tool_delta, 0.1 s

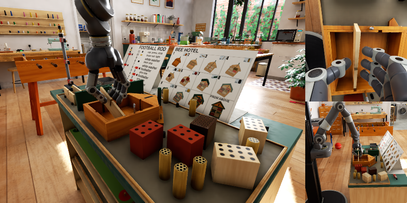R -154 196 550, 1 99 14, 79 -9 60, 20, tips 0 -23 176, 30 21 178, 0 21 178, -30 21 178. Camera 309, 0 36 93, 100 0 0

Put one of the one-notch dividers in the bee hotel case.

R498500501501514499501t500499500i500500500m500500500r500500500
